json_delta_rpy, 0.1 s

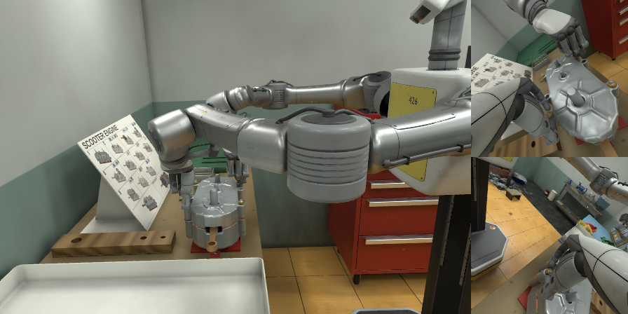R 555 -73 892, 0 -1 -100, -32 95 -1, 7, tips 17 34 122, 18 68 123, 7 47 78, -11 43 70. L 685 76 892, 0 2 -100, -13 99 2, 10, tips 17 -32 122, 18 -70 123, 7 -46 78, -10 -43 70. Base. Camera 546 822 1243, 2 -96 -30, -100 -1 -4

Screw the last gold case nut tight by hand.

{"right": {"position": {"x": 0.3, "y": 0.1, "z": 0.3}, "rotation": {"roll": 0.4, "pitch": 0.2, "yaw": 9.8}, "grip": 0.01, "thumb": {"thumb_x": 0.9, "thumb_y": 0.9, "thumb_z": -0.5}}, "left": {"position": {"x": -0.7, "y": -0.6, "z": -0.7}, "rotation": {"roll": 0.1, "pitch": -0.1, "yaw": 9.4}, "thumb": {"thumb_x": -0.2, "thumb_y": 1.4, "thumb_z": 0.1}, "index": {"index_x": -0.1, "index_y": -1.0, "index_z": 1.1}, "ring": {"ring_x": 0.0, "ring_y": 0.3, "ring_z": 1.4}}}
